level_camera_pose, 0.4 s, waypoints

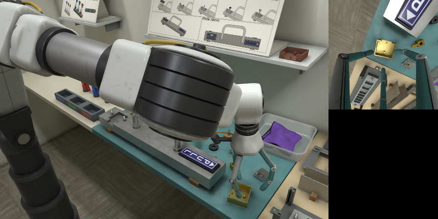R 200 614 537, 8 100 -5, 70 -2 71, 70, tips 0 -41 200, 37 21 200, -36 21 199. Base. Camera 672, -4 52 85, 100 8 0
R550654384508600495570498571070t500500500i500500500m500500500 B500500500

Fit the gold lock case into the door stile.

R547652386505600497520502598067t500501500i498499500m502499500
